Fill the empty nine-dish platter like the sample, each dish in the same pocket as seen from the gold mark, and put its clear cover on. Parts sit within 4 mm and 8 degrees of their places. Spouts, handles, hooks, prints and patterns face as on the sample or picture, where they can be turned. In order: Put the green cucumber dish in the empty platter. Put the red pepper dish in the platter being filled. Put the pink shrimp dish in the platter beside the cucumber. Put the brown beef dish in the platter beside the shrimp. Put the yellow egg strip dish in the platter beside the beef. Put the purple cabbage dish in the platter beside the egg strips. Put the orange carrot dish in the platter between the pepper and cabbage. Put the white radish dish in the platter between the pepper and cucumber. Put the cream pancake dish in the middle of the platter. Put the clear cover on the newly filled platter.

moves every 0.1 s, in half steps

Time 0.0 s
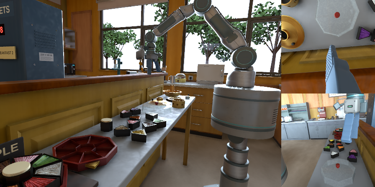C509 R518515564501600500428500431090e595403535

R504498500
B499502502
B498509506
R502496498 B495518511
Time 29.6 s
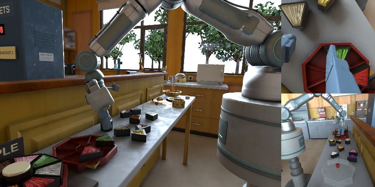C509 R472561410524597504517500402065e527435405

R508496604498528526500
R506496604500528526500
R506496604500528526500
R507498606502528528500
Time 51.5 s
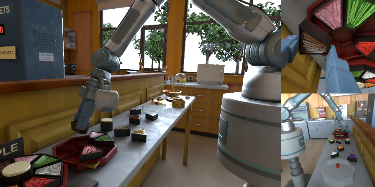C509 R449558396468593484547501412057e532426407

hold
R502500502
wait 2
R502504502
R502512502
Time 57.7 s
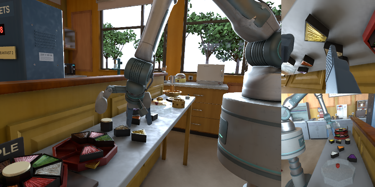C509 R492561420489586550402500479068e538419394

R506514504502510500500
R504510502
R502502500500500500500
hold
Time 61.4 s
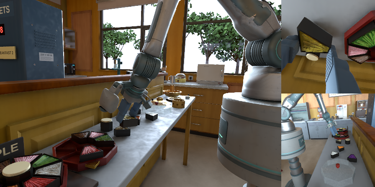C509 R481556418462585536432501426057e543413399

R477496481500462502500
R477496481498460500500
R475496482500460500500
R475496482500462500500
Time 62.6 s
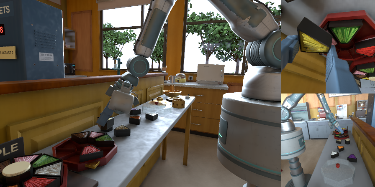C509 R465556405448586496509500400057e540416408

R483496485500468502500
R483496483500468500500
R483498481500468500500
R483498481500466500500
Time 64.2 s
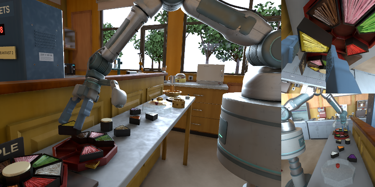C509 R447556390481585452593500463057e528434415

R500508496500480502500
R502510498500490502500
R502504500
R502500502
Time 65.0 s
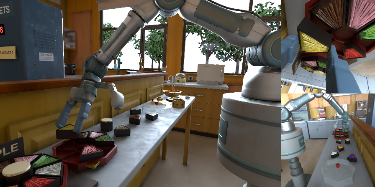C509 R446560389486585450596500473057e525439415

R500522500
R502526500
R502526500
R502524502
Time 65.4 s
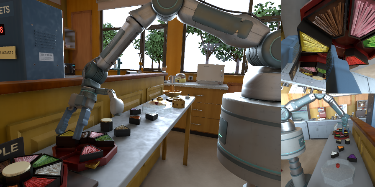C509 R446565389486585450596500472057e524443415

R502520502
R502514502
R502508502
R502504502
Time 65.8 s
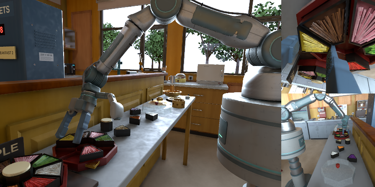C509 R446569389486585450596500472057e522446415

hold
R502498500500500500510
R504496500
R506496500
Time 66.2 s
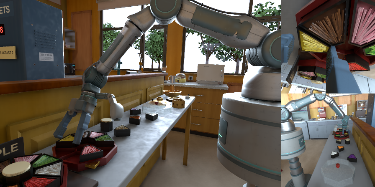C509 R446569389486585450596500472068e522446415

hold
hold
hold
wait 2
R502482502
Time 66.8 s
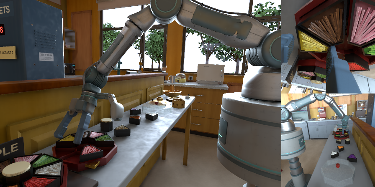C509 R447569389486585450596500472068e522446415

R502464502500500502500
R502444502500500506500
R504438504500502506500
R505452514496512506500
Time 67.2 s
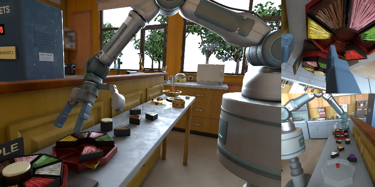C509 R446558390482585450596503471068e526438415

R508474528492522506500
R513490547492530506500
R518494559496534506500
R522496571498536506500
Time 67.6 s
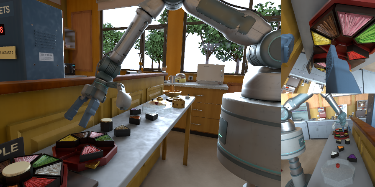C509 R449557400467582453586506450068e530431420

R525496579500536504500
R527498584502538502500
R527498584504538502500
R529498584506538500500
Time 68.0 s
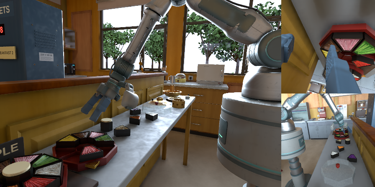C509 R454556418454582466569509428068e535425426

R527498586508536500500
R528500588510536499500
R530500588510536497500
R532498588510536495500
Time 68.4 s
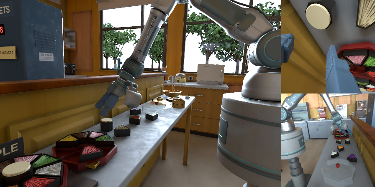C509 R460557437448584484548513413068e540421431

R532498590510536495500
R532498590512536493500
R532500590512536493500
R534500590509536491500
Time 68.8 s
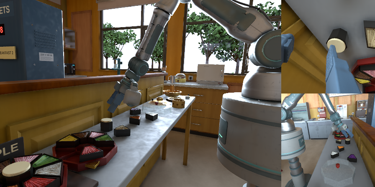C509 R466557456450587504524518405068e543419435

R536500592507536492500
R534498594505538492500
R532498588505536492500
R524496565504526494500
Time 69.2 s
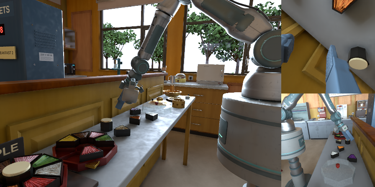C509 R472557473458589517502520402068e546419440

R516498539502516496500
R510496525500512498500
R509496523500510496500
R510498525500510496500
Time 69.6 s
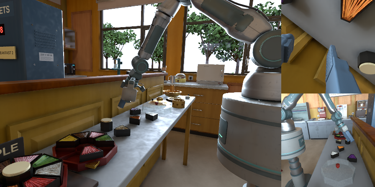C509 R475557481462590522492521403068e546419442

R512498525498510496500
R514498529498512498500
R521498551496520496500
R531498576494530494500
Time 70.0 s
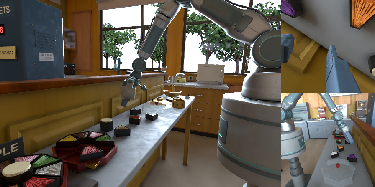C509 R478557488467591524483519403068e547420446

R534498588490536495500
R534498588488536497500
R531498582486534499500
R531498572484532501500
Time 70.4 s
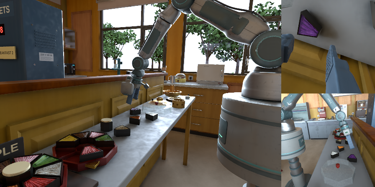C509 R485558509476595522456510411068e550424455

R523506555484528501500
R516516535484522501500
R507522518488514501500
R504524506494506500500
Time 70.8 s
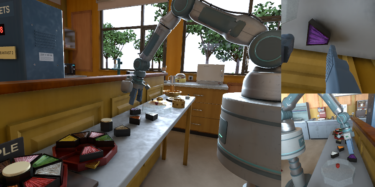C509 R488562516478596515444500417068e552429463

R502514500
R502504498500500500500
hold
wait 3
R500496496
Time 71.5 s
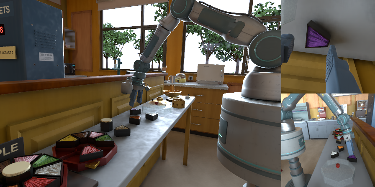C509 R488563516478597514444500417068e551431464

R500496494
hold
hold
hold
R500508498
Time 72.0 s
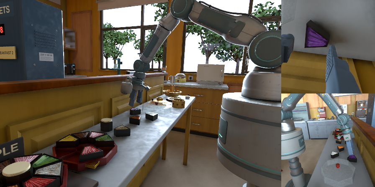C509 R488563516478597515444500417068e551431463

R498522500
R494534502
R494536502
R494530500
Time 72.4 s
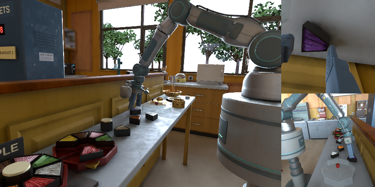C509 R487569516479597514444500417068e549436465

R496522500
R498510500
R500502500500500500486
R502498500
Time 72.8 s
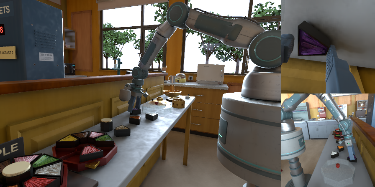C509 R486573517478597514444500417068e548439466

R504496500
hold
hold
R502498498502498500496
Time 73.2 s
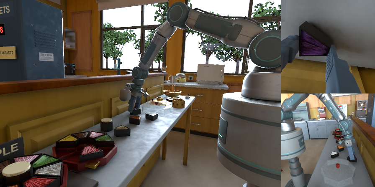C509 R486573517479597514444500417057e548439466

hold
R500496498500500500500
hold
hold
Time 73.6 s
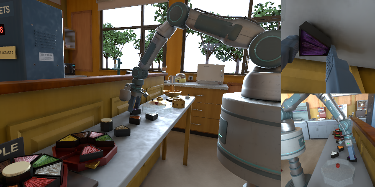C509 R486573517479597514444500417057e548439466

hold
R508482496
R513464489500496500500
R521440479500486500500
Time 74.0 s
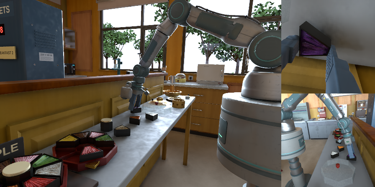C509 R488569516478597514446500416057e549436466

R524428466500476500500
R515434455500470500500
R501454446500464498500
R490478436500462498500
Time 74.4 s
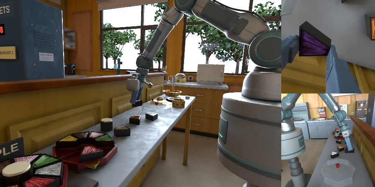C509 R489557506476597509468501405057e554424460

R485492427500462498500
R485496419500462500500
R485496417500462500500
R487498417498462500500
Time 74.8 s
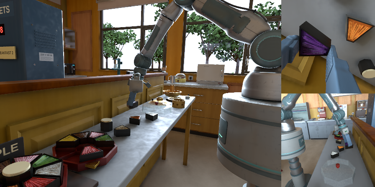C509 R486557490474597502495501400057e552421454

R485498417498462500500
R483496417498462500500
R483498417500462500500
R483498419500462500500
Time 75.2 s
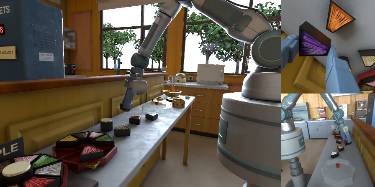C509 R482557473475597495524501403057e549419447

R483498421500462500500
R483496421498462500500
R483496421498462500500
R481498423500462500500
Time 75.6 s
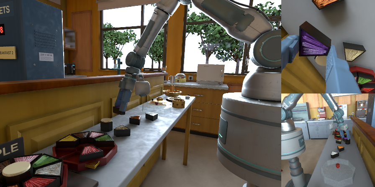C509 R478557456478597487550500413057e546418441

R481498423500462500500
R481498423500462500500
R481496425498462500500
R479496425498462502500
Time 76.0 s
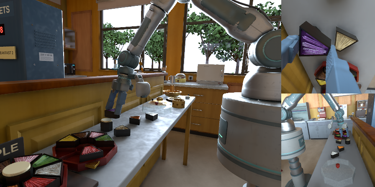C509 R475557442482597482570500428057e542419433

R477498427500462502500
R479498427500462500500
R479496427500462500500
R478496429500462500500
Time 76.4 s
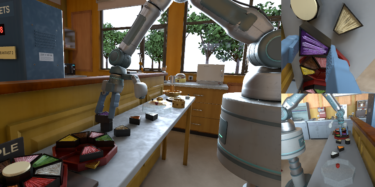C509 R469557425488597478589500454057e538421426

R478498429500462500500
R478498431498462500500
R478496431498464502500
R476496433500464502500
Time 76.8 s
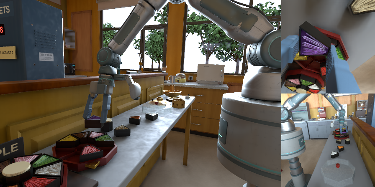C509 R464557412494597475597500477057e534425418

R476498433500462500500
R474498434500462500500
R476498435498462500500
R476496437498462502500
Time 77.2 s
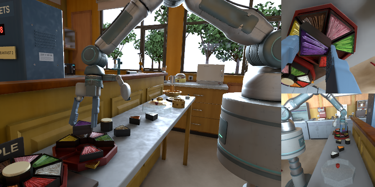C509 R459557398502597474600499505057e529431411

R476496439500462502500
R479496447500464502500
R479496457500464500500
R480498471498464500500
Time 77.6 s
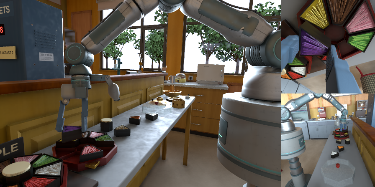C509 R453557385510597476593499536057e525438404

R481502483498468500500
R484508495498480502500
R486510501500490502500
R494506504
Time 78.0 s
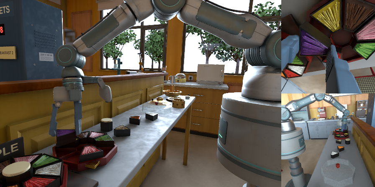C509 R449559384513597477588500548057e522445402

hold
R502496502
hold
hold
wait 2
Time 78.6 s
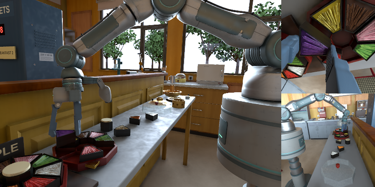C509 R449559384512597477588500548057e522446402

R504498504
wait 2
R502496502
hold
R502500502
